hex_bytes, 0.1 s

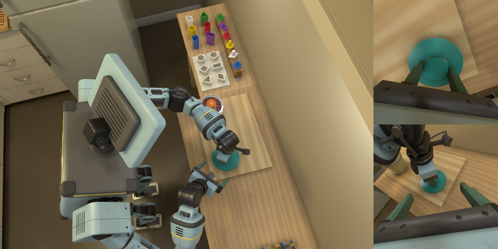R 13 1292 343, 47 65 60, 79 0 -61, 110. L 70 1412 449, 0 100 0, -49 0 -87, 55. Base. Camera 1456, -7 91 40, 100 8 0

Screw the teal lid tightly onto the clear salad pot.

83D78E8528338367E30047E97BB7428007FB74F977800800800
